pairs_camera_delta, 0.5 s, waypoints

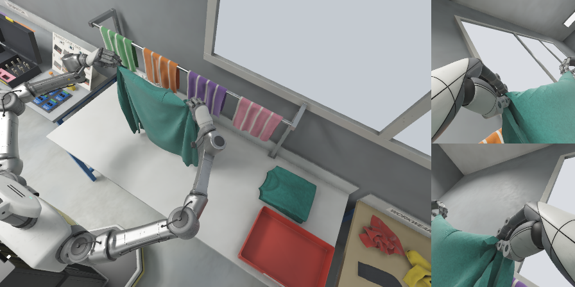R -117 -179 1084, -45 -50 74, -9 -80 -60, 0, tips 19 50 132, 27 60 135, 7 60 135, -12 54 132. L -491 -395 1172, 87 25 42, -49 46 74, 0, tips 19 -52 131, 24 -62 135, 6 -57 133, -12 -57 132. Base. Camera 1461, 11 -53 -84

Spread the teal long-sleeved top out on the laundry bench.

R: position x=+10 y=-13 z=+9 rotation rx=-0.1 ry=-6.0 rz=-9.7 thumb thumb_x=+4 thumb_y=+33 thumb_z=-20 index index_x=-6 index_y=-23 index_z=-11 middle middle_x=-1 middle_y=-13 middle_z=-6 ring ring_x=+0 ring_y=+0 ring_z=+0 | L: position x=+10 y=-13 z=+9 rotation rx=-1.8 ry=+4.8 rz=+10.0 thumb thumb_x=+4 thumb_y=-29 thumb_z=-18 index index_x=-3 index_y=+23 index_z=-11 middle middle_x=+0 middle_y=+9 middle_z=-4 ring ring_x=+0 ring_y=+1 ring_z=+0
